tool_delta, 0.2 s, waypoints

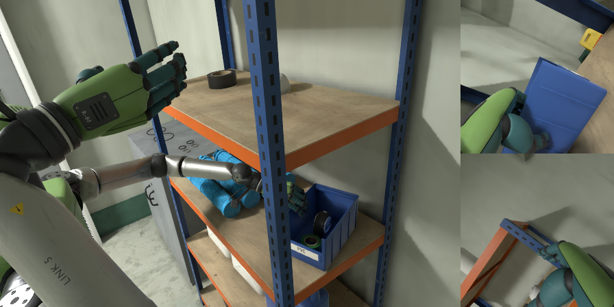R -143 57 437, 6 -14 99, 99 -12 -8, 96, tips 15 -12 123, 21 106 124, 4 106 125, -13 107 122, -28 104 102. L 133 633 789, 62 78 1, -52 41 75, 23, tips 15 -26 125, 21 -65 126, 4 -62 126, -13 -63 122, -28 -65 109. Camera 717, -6 44 89, 99 14 0

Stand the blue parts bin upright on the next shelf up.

L500500500500500500494t500498499i500502499m500502499r500504500l500504500
